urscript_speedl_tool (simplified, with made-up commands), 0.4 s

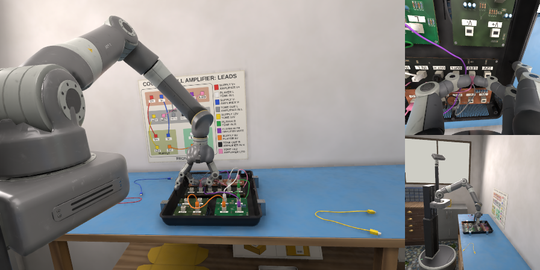R -39 381 881, -8 100 2, -99 -8 14, 4, tips 0 -15 159, 30 95 177, 0 12 160, -30 95 177. Base. Camera 437, -2 19 98, 100 8 0

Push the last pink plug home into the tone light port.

speedl(in_tool([0.005, 0.004, 0.008, 0.00, 0.00, 0.00]), a=5)
rq_move(255)
set_thumb([0.000, 0.016, -0.012])
set_index([0.000, 0.002, -0.003])
set_middle([0.000, -0.021, -0.019])
set_ring([0.000, 0.004, -0.002])
set_base([0.000, 0.000, 0.000])
